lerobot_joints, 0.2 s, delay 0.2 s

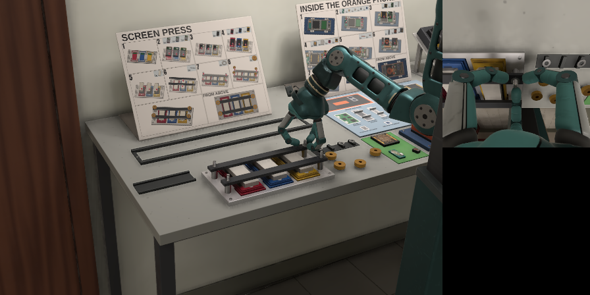R joints -29 -5 111 29 -78 134, 330 199 900, 0 0 -100, -24 -97 0, 26, tips 0 -23 136, 18 10 136, -17 10 136. Torso joints 802. Base. Camera -949 647 1596, 87 -16 -46, -17 -98 1
{"j1.pos": -29.4, "j2.pos": -5.0, "j3.pos": 110.8, "j4.pos": 28.5, "j5.pos": -77.6, "j6.pos": 134.0, "grip.pos": 17, "thumb_x.pos": 0.0, "thumb_y.pos": -23.1, "thumb_z.pos": 135.9, "index_x.pos": 17.7, "index_y.pos": 10.2, "index_z.pos": 136.2, "middle_x.pos": -17.2, "middle_y.pos": 9.9, "middle_z.pos": 136.0, "t1.pos": 802.2, "forward.pos": 0.0, "left.pos": 0.0, "turn_left.pos": 0.0}

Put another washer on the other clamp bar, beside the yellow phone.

{"j1.pos": -24.6, "j2.pos": -3.6, "j3.pos": 114.2, "j4.pos": 30.3, "j5.pos": -84.0, "j6.pos": 132.4, "grip.pos": 11, "thumb_x.pos": 0.0, "thumb_y.pos": -18.5, "thumb_z.pos": 135.2, "index_x.pos": 12.8, "index_y.pos": 7.3, "index_z.pos": 134.3, "middle_x.pos": -13.2, "middle_y.pos": 8.0, "middle_z.pos": 134.0, "t1.pos": 802.1, "forward.pos": 0.0, "left.pos": 0.0, "turn_left.pos": 0.0}
